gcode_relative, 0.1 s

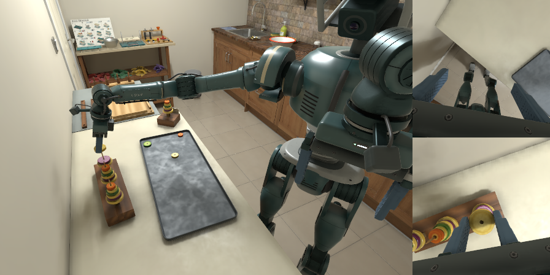R 489 -681 156, 24 -16 -96, -55 -84 0, 41. L 474 81 403, 0 0 -100, 0 -100 0, 110. Base. Camera 807 68 690, -65 -49 -57, -60 80 0

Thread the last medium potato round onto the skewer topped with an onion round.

T1 G91 G1 X-1.0 Y0.6 Z-12.7 A0.0 B0.0 C0.0 S39.4
